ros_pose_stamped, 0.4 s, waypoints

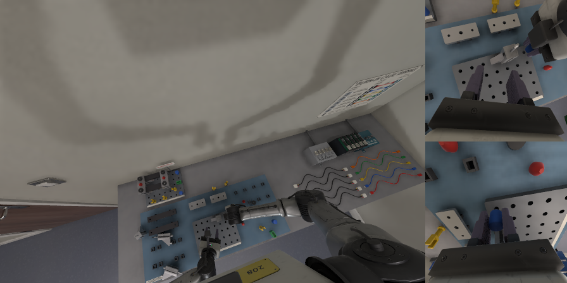R 161 -112 72, -1 0 -100, -100 2 1, 23. L 114 21 139, 59 -29 -75, -45 -89 0, 44. Base. Camera 218 -18 1010, 41 -13 -90, -30 -95 0
right_pose: {position: {x: 0.1609, y: -0.1116, z: 0.0722}, orientation: {x: 0.699, y: -0.715, z: 0.000, w: 0.004}}
right_gripper: {position: 0.0228}
left_pose: {position: {x: 0.1138, y: 0.0212, z: 0.1387}, orientation: {x: 0.910, y: -0.216, z: 0.346, w: 0.079}}
left_gripper: {position: 0.0436}
base: {forward: 0.0000, left: 0.0000, turn_left: 0.000}

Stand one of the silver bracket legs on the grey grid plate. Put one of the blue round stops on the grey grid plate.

right_pose: {position: {x: 0.1608, y: -0.1080, z: 0.0664}, orientation: {x: 0.699, y: -0.715, z: -0.002, w: 0.000}}
right_gripper: {position: 0.0000}
left_pose: {position: {x: 0.0929, y: 0.0531, z: 0.1292}, orientation: {x: 0.904, y: -0.339, z: 0.244, w: 0.090}}
